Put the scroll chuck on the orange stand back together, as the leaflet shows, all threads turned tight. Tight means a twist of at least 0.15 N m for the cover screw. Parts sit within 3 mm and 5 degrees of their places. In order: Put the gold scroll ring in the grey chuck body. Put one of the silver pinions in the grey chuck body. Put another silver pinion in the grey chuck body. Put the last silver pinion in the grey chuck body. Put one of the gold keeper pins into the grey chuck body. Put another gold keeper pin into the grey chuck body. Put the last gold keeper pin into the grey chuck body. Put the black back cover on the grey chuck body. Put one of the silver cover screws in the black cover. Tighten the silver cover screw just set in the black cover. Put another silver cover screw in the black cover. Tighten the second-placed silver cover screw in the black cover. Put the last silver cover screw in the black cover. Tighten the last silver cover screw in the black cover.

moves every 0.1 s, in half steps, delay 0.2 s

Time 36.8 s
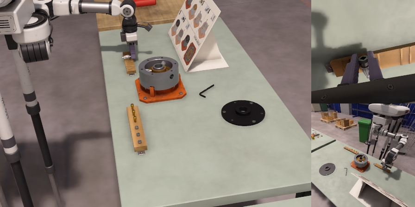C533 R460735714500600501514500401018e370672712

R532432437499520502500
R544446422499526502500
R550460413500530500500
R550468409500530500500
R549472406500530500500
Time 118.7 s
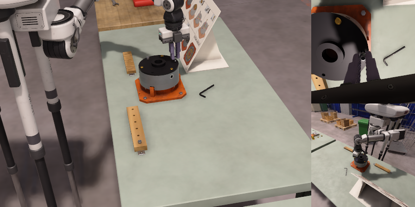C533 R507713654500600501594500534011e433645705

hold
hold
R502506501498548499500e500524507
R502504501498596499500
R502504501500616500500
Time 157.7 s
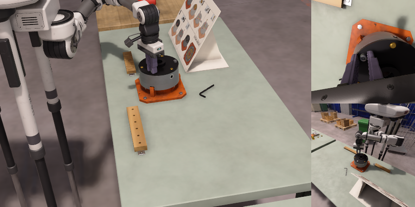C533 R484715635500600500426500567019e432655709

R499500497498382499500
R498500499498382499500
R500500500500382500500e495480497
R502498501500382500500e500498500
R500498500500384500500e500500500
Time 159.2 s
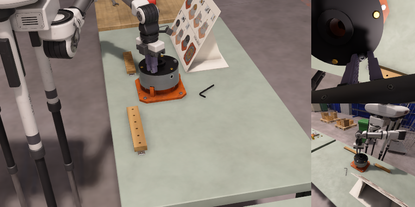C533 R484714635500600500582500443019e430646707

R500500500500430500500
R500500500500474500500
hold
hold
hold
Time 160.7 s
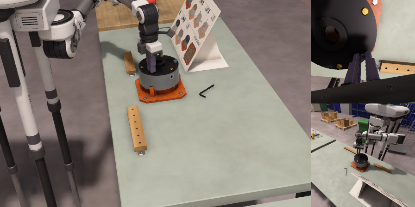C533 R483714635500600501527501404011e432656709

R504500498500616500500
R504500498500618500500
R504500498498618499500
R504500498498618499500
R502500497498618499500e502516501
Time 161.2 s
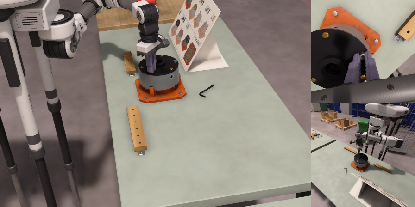C533 R483714635500600501420500439011e434665710

R502500497500618500500e504500498
R502500497500618500500
R502500497499620502500e502504501
R500500496499620502500e497486501
R500500496499618502500
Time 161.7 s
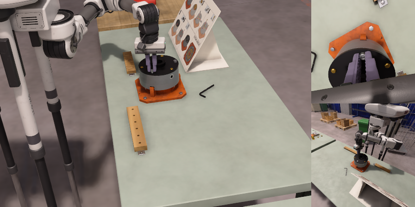C533 R484714635500600501405500532011e435667710

R499500497500618500500
R499500497500618500500e501496498
R499500497500618500500e498486499
R498500499500618500500
R498500499502610501510
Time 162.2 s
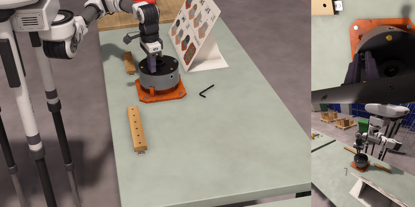C533 R484714635500600501486499599011e435667710

R498500499502570501508
hold
hold
hold
hold
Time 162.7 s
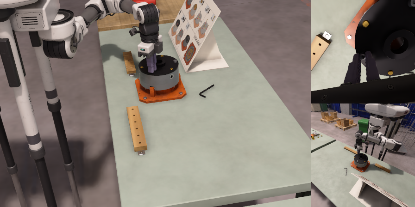C533 R484714635500600501547499588019e436670710

hold
hold
R500500500500452500500
R500500500498404499500
R500500500498384499500
R500500500500382500500
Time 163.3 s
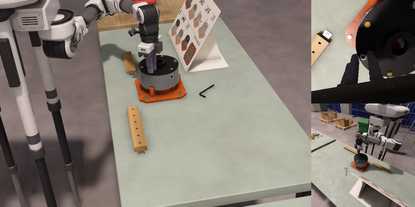C533 R484714635500600501525499597019e435667710

R500500500500382500500
R500500500498382499500
R500500500498384499500
R500500500500384500500
R501500498500382500500
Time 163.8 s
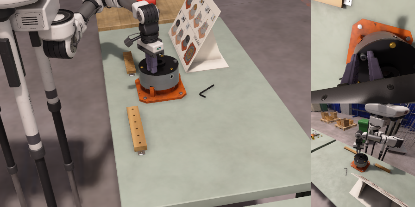C533 R484714635500600501426500567019e433659709

R501500498498382499500
R500500500498382499500
R500500500498382499500
R500500500500382500500
R498500499500384500500e497488498
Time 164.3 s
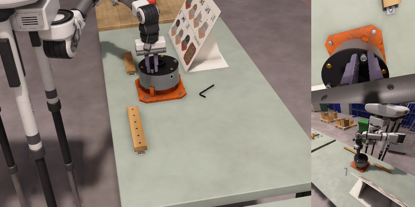C533 R484714635500600500406500465019e431648707

R500498500500384500500e497496501
R500500500498382499500e497502501
R500500500500382500500e499500502
R500500500500382500500e500498500
R502500501500382500500e500500500
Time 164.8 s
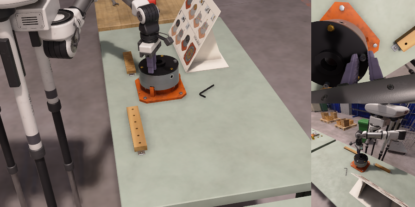C533 R484714635500600500488500401019e430646707

R500500500500382500500e498494499
R500500500500384500500e502506501
R500500500501384498500e500498500
R500500500501382498500e502504501
R500500500500390500482e499500502
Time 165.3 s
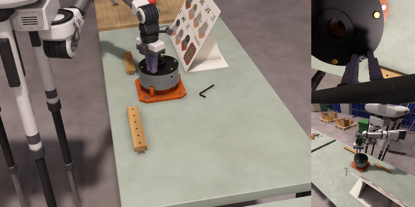C533 R484714635500600500582500443019e430646707

R500500500500430500500
R500500500500474500500
hold
hold
hold
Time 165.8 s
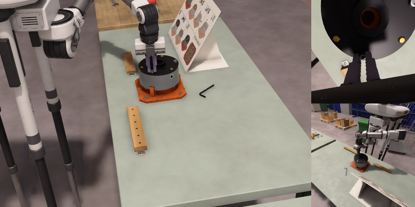C533 R483714635500600501600500504011e430645706

R501500498500508500500
R501500498500548500500
R501500498500592500500e509544513
R502500501500614500500
R503500499500620500500
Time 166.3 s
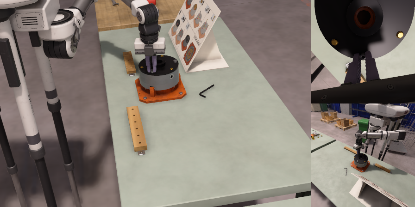C533 R483714635500600501592500460011e431649708

R503500499500620500500
R503500499500620500500
R503500499500620500500
R503500499500618500500
R503500499500618500500e510542504
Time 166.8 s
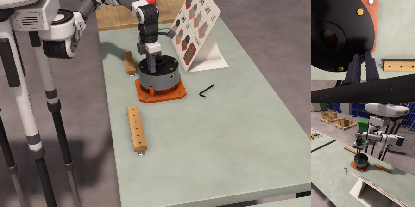C533 R483714635500600501517501401011e433659709

R503500499500620500500
R504500498500620500500
R504500498500620500500
R504500498499620502500e499496502
R502500497499620502500
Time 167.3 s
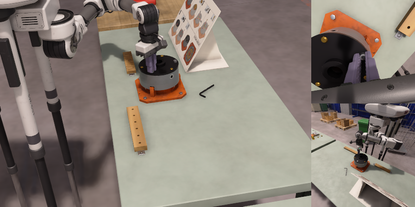C533 R483714635500600501421500439011e435668710

R502500497498618499500
R502500497498618499500e497494501
R502500497500620500500e496484502
R501500498500620500500
R499500497499620502500e503508499
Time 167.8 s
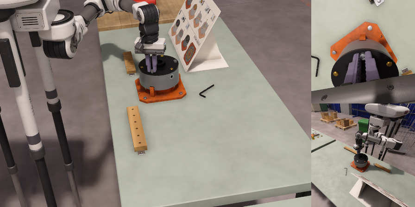C533 R484714635500600501409500542011e434666710

R499500497499620502500e501494498
R499500497500618500500
R499500497500618500500e506516499
R499500497500620500500e497490501
R498500499500612500510
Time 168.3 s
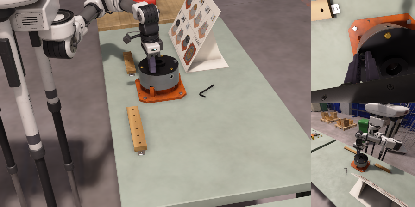C533 R484714635500600500496500600011e435669710

R500500500502570501508e499496502
hold
R500500500500504500500
hold
hold
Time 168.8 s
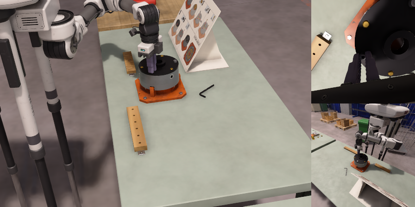C533 R484715635500600500548500588019e435667710

R500500500500492500500
R500500500500450500500
R500500500500408500500
R500500500500388500500
R500500500500382500500
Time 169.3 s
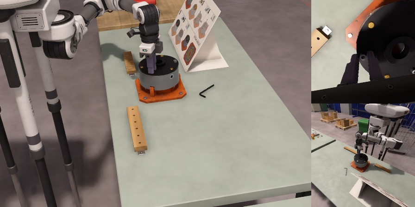C533 R484715635500600501515499599019e434664710

R500500500500382500500
R498500499498382499500
R500500500498382499500
R500500500500382500500
R500500500500382500500
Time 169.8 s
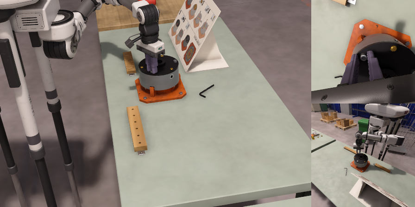C533 R484715635500600500419500559019e432655709

R501498498498384499500
R500498500498384499500
R498500499500382500500e495478497
R500500500500382500500e500496500
R500500500500382500500e500498500
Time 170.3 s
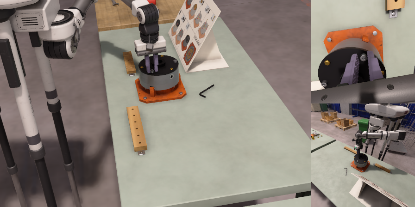C533 R484714635500600500411500455019e430645707

R500500500500382500500e498502503
R500500500500382500500e498494499
R500500500500384500500e501506503
R500500500501384498500e501498498
R501500498501382498500e503508502
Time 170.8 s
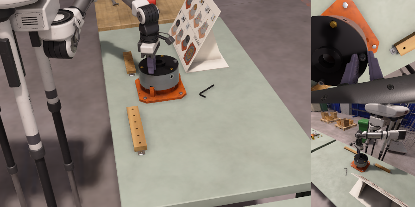C533 R484714635499600500498500400019e430646707

R500500500500382500500e500500500
R500500500498382499500e497498501
R500500500500382500500e500500500
R500500500500382500500
R500500500500390500481e495470490
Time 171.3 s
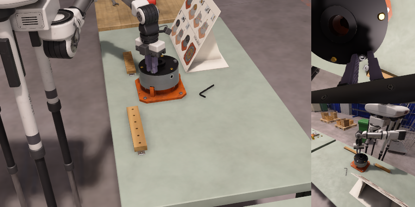C533 R484714635500600500588500452019e430646707

R500500500500432500500
R500500500500476500500
R502500501500496500500
hold
hold
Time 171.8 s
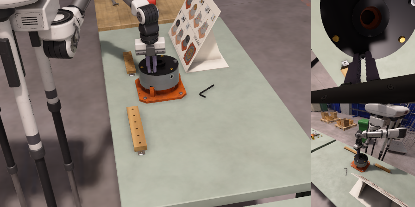C533 R483714635500600500600500503011e429641705

R502500501500548500500
R502500501500598500500
R502500501500618500500
R502500501500620500500
R504500500500620500500e513548510
R504500500500620500500
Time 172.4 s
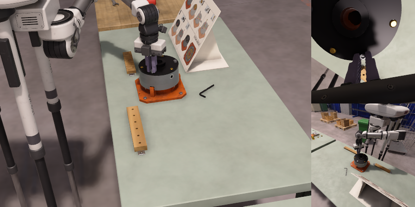C533 R483715635499600500574501432011e431649708

R504500500498618499500
R504500500498618499500
R506500499499620497500
R506500499498620499500
R506500499498620499500
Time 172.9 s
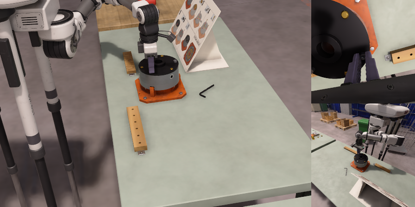C533 R483715635499600501485501401011e433659709

R504500498498620499500
R505500496498620499500e508538503
R505500496498620499500e507526500
R503500495498620499500e500500500
R502500497497620501500
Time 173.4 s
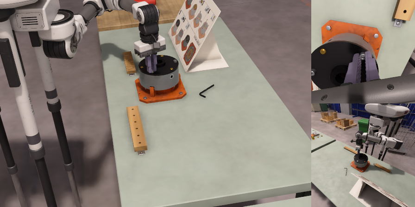C533 R483715635500600501402500478011e435667710

R500498496499620502500
R500498496500620500500e500494500
R500498496500620500500e497484501
R499498497499620502500
R499498497499620502500e502508501
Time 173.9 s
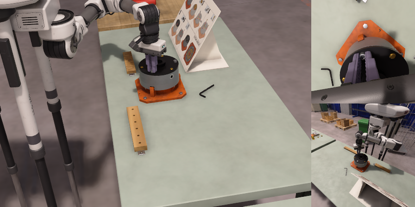C533 R484715635500600501428499569011e435667710

R498498496499620502500e501490498
R497498498500620500500
R498498499500610500510
R498498499500570500508
hold
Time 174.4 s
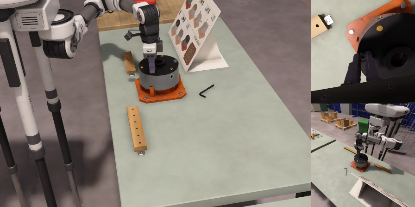C533 R484715635500600500528500596011e435669710

hold
hold
hold
R500500500500492500500
R500500500500452500500
